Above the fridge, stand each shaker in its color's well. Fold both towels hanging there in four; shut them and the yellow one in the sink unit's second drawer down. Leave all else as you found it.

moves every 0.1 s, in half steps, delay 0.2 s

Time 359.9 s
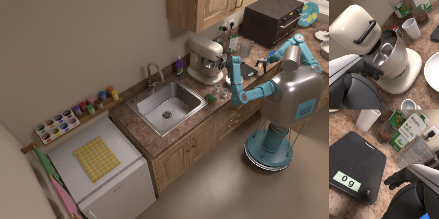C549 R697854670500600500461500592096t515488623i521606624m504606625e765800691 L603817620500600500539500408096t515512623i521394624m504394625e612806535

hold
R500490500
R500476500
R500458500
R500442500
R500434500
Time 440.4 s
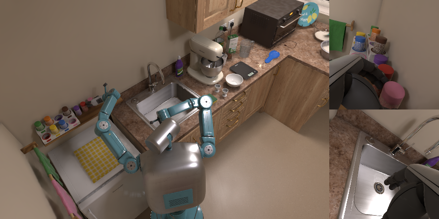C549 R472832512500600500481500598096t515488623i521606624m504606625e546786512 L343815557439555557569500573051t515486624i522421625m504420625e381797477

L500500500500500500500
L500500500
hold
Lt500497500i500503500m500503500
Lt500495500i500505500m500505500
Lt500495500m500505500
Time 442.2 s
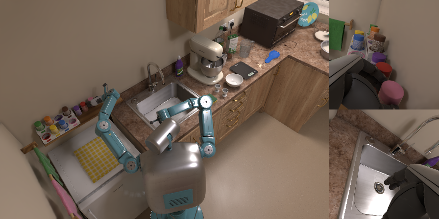C549 R472832512500600500481500598096t515488623i521606624m504606625e546787512 L342816557439555558569500573035t515479624i521429625m504429625e381799478

L501484498e500500500
L503468495
L507454481e494488487
L513446465e486482474
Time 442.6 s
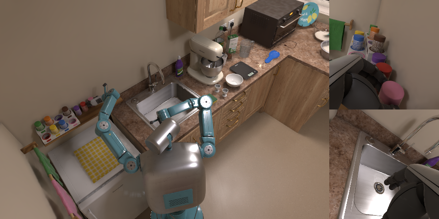C549 R472832512500600500481500598096t515488623i521606624m504606625e546787512 L342814557439555557569500573035t515480624i522430625m504430626e381799478

L515446450
L516450442
L511458438
L501464439
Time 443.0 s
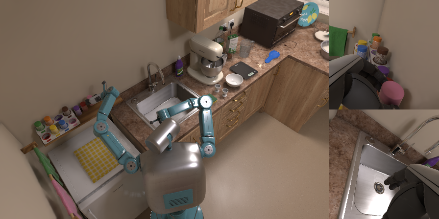C549 R472832512500600500481500598096t515488623i521606624m504606625e546786512 L344804551439555558569500573035t515480624i522430625m504430626e379795473

L478474443
L454484446
L441490448
L440490449
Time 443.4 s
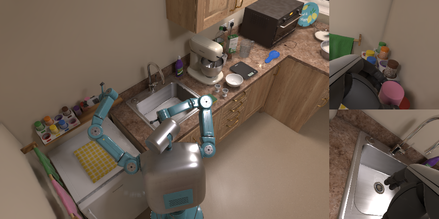C549 R472832512500600500481500598096t515488623i521606624m504606625e546786512 L344796538439554558569500572035t515480624i522430625m504430626e373792463

L441488448
L441490448
L440494449
L440498452
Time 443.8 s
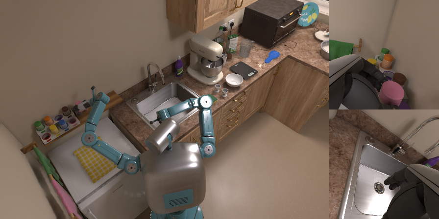C549 R472832512500600500481500598096t515488623i521606624m504606625e546786512 L331794527439555558569500573035t515480624i522430625m504430626e365794452

L443512459
L450530467
L469544482
L487552494
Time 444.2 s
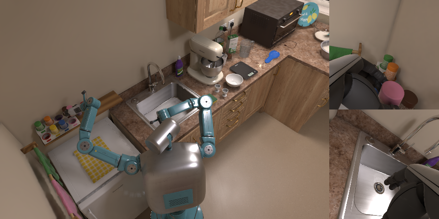C549 R472832512500600500481500598096t515488623i521606624m504606625e546786512 L318794517439555558569500572035t515480624i522430625m504430626e360798442

L498544499
L500528500
L502514501
hold
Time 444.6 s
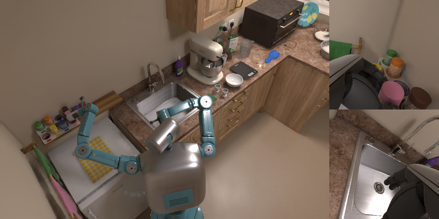C549 R472832512500600500481500598096t515488623i521606624m504606625e546786512 L314804514439555558569500573035t515480624i522430625m504430626e357804438

Lt502486497i499508499m500504498
hold
hold
L501500498
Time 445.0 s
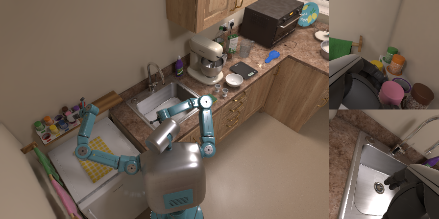C549 R472832512500600500481500598096t515488623i521606624m504606625e546786512 L314806514439555558569500573035t515480624i521429625m504430625e357805438

L502502497
L504504498
L503506499
L500508500
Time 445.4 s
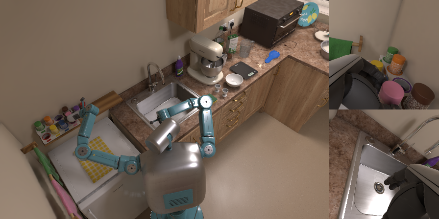C549 R472832512500600500481500598096t515488623i521606624m504606625e546786512 L314806514439555558569500573035t515479624i521429626m504429625e357805438

L500510500
L500510500
L500508500
L500508500
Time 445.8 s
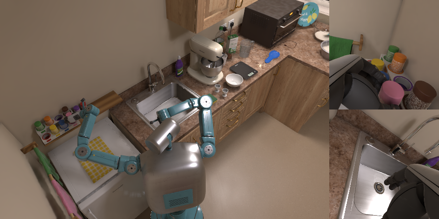C549 R472832512500600500481500598096t515488623i521606624m504606625e546786512 L315808514439555557569500573035t515479624i521429626m504429625e356805437

L500508500
L500508500
L500510500
L500510500
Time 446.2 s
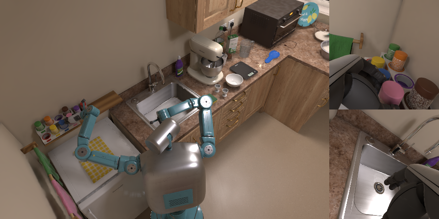C549 R472832512500600500481500598096t515488623i521606624m504606625e546786512 L315810514439555557569500573035t516479624i521429626m504429625e356806437

L500510500
L501508498
L501510498
L500510500
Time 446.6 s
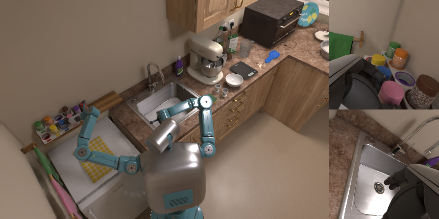C549 R472832512500600500481500598096t515488623i521606624m504606625e546786512 L315812514439555558569500573035t516479624i521429626m504429625e356807437

L500510500
L500508500t500487497
L500508500
L500510500
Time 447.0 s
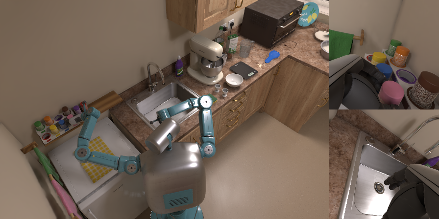C549 R472832512500600500481500598096t515488623i521606624m504606625e546786512 L315814514439555558569500573035t516479624i521429626m504429625e355808436

L500500500
hold
hold
hold
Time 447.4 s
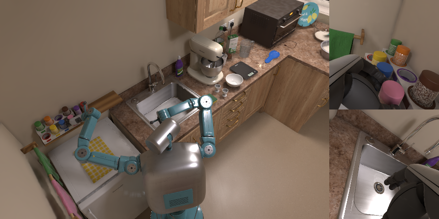C549 R472832512500600500481500598096t515488623i521606624m504606625e546786512 L315814514439554558569500573035t515479624i521429626m504430625e355808436

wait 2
Lt500489498i500507498m500503499
Lt500496500i500503500m500501500
Lt500501500i500499500m500499500
Lt500501500i500499500m500499500
Lt500501500i500498500m500498500
Lt500502500i500498500m500498500
Lt500505500i500494500m500494500
Lt500505500i500494500m500494500
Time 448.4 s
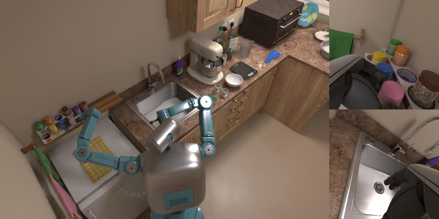C549 R472832512500600500481500598096t515488623i521606624m504606625e546786512 L315814514439555558569500573039t515481624i521427626m504427625e355808436

Lt500503500
hold
hold
hold
hold
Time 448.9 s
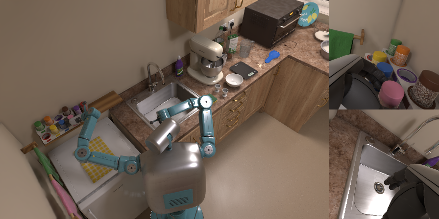C549 R472832512500600500481500598096t515488623i521606624m504606625e546786512 L315814514439555558569500573050t515486624i521421626m504421625e355808436

L501500503
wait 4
L508490491
L519476481
L533462474
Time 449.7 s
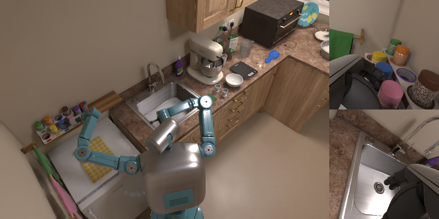C549 R472832512500600500481500598096t515488623i521606624m504606625e546786512 L315814514439555558569500573050t515486624i521421626m504421625e355808437

L545452474
L555456493
L557466518500498500500t500499500i500501500e522446521
L546480546500490500500e535432549
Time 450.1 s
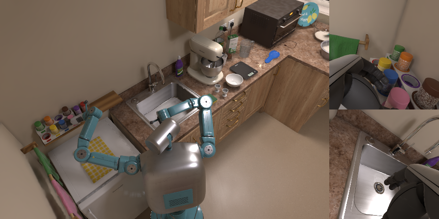C549 R472832512500600500481500598096t515488623i521606624m504606625e546786512 L321807509439554558569500573050t515486624i521421626m504421625e356806434

L531488566500482500500e546438577
L522498581500478500500
L518500586500478500500
L520502584500480500500
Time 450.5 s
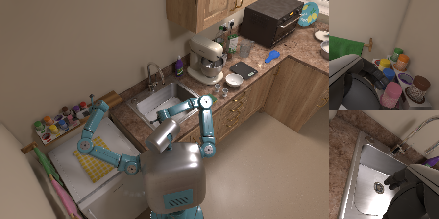C549 R472832512500600500481500598096t515488623i521606624m504606625e546786512 L331802517435554553564500577049t515485624i521421626m504421625e363794445

L520508580500482500500
L519520567500488500500
L518528550
L513524532502500501500e514522530
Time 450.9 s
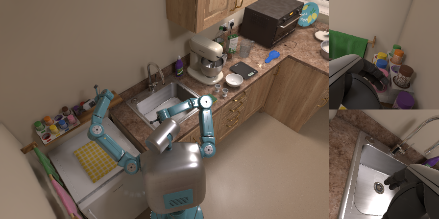C549 R472832512500600500481500598096t515488623i521606624m504606625e546786512 L335802535428555542551500586049t515485624i521421626m504421625e377790467

L508520522e503524521
L496518514e499520513
L486518510e498516511
L482516510e496520507
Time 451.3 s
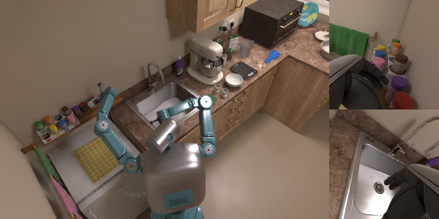C549 R472832512500600500481500598096t515488623i521606624m504606625e546786512 L338808543427554541549500587049t515485624i521421626m504421625e381795476

L481516511e498520511
L479516510e498520511
L481518511e500520514
L481518511e498526511
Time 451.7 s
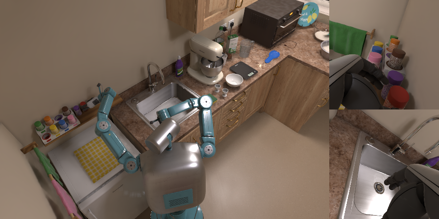C549 R472832512500600500481500598096t515488623i521606624m504606625e546786512 L335811545427554541549500587049t515485624i521421626m504421625e381799478

L482516510e496526509
L488510504
hold
hold
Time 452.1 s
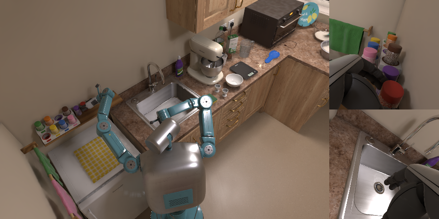C549 R472832512500600500481500598096t515488623i521606624m504606625e546786512 L331815548427554541549500587049t515485624i521421626m504421625e381804480

hold
Lt500497500i500504500m500503500
Lt500495500i500506500m500505500
L500500500i500506500m500505500
Lt500496500i500506500m500505500
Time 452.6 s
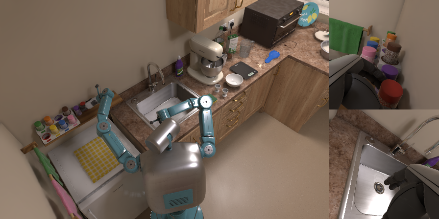C549 R472832512500600500481500598096t515488623i521606624m504606625e546786512 L330815548427554541549500587048t515484624i521422626m504422625e381804480

Lt500496500i500507500m500505500
Lt500501500i500501499m500505500
Lm500505500
Lt500495499i500506499m500500499
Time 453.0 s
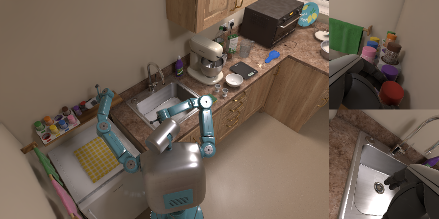C549 R472832512500600500481500598096t515488623i521606624m504606625e546786512 L330815548427554541549500587038t515481625i521428626m504428625e381804480

Lt501488498i499509499m500500499
Lt501485498i499510499m500501499
Lm500503499
Lt501487498i500510498
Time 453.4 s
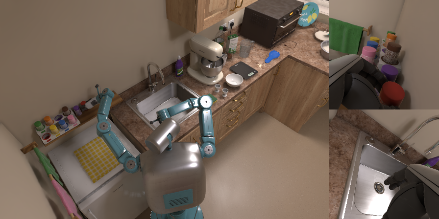C549 R472832512500600500481500598096t515488623i521606624m504606625e546786512 L330815548427554541549500587037t515481624i521430626m504430625e381804480

hold
hold
Re500500500 L500484500i499511497e501508506
Re500500500 L502468497t501486497e500518507
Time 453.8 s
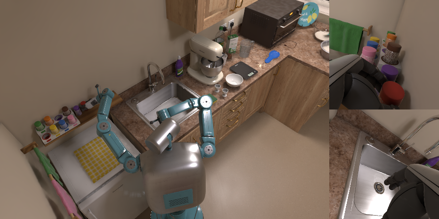C549 R472832512500600500481500598096t515488623i521606624m504606625e546786512 L330815548427554541549500587035t515480624i522430626m504430625e381804480

L507456481
Re498500499 L511446464500502500500e480466465
L515442450502506501500e474436440
L517450440500506500500e478422427
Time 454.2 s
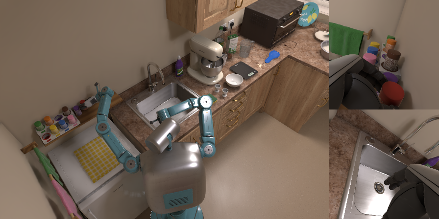C549 R472832512500600500481500598096t515488623i521606624m504606625e546786512 L331808545427555541549500587035t514480624i521430626m504430625e380806481

L510460437498506499500e479436422
L497466438498506499500e477458428
L475478443500508500500e468484432
L452488445501508498500
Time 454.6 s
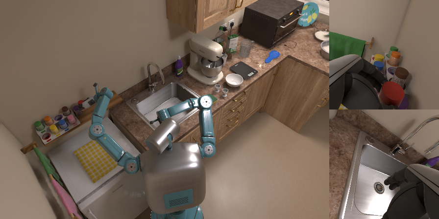C549 R472832512500600500481500598096t515488623i521606624m504606625e546786512 L334798533429554545554500584035t514480624i521430626m504430625e375792466

L439494447499508497500
L438496448498510499500
L441494448500510500500
L439494447502508501500
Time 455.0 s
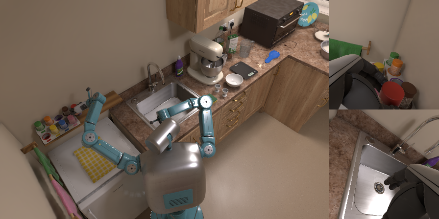C549 R472832512500600500481500598096t515488623i521606624m504606625e546787512 L323796521432555549559500581035t514480624i521430626m504430625e367791452

L437494447500508500500
L433500445497508501500
L431500441499508502500t493483497m500501500
L433498445499508502500t494488498i500504499m501506498
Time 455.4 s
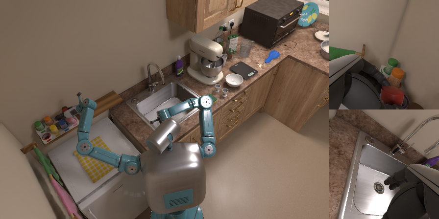C549 R472832512500600500481500598096t515488623i521606624m504606625e546786512 L311794511437555555565499576034t521481624i520433625m504431624e361796440

L440494449499510502500t498493499i500503500m501510498
L440494449499510502500
L439494447500508500500t500492499i500502500m500511497
L439496447500508500500t500490499i500502500
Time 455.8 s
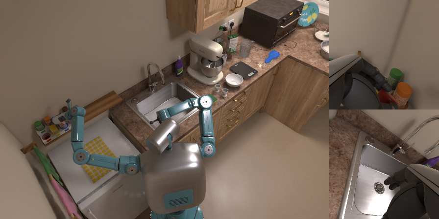C549 R472832512500600500481500598096t515488623i521606624m504606625e546787512 L297794500440555559570500571026t515476624i521441623m504428626e356804429

L438496448502510501500
L439502451502510501500t501489498i500502500m500511497
L443516456500508500500
L451530466499506502500t500488497i500502499m501512496
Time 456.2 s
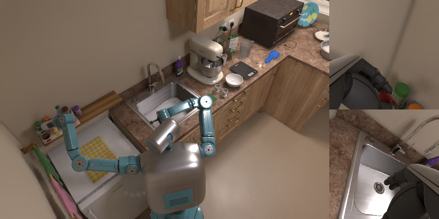C549 R472832512500600500481500598096t515488623i521606624m504606625e546786512 L284793489445555563575499566025t515476625i521443624m504429626e354810423

L470544480499504502500
L490552493
L498542499
L500528500
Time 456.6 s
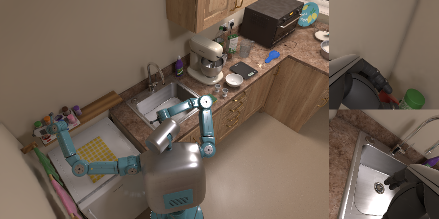C549 R472832512500600500481500598096t515488623i521606624m504606625e546786512 L276801483447555565578500563024t515476624i521445623m504430626e353818419

L501514498
L500512500
L499512502499500497500
hold
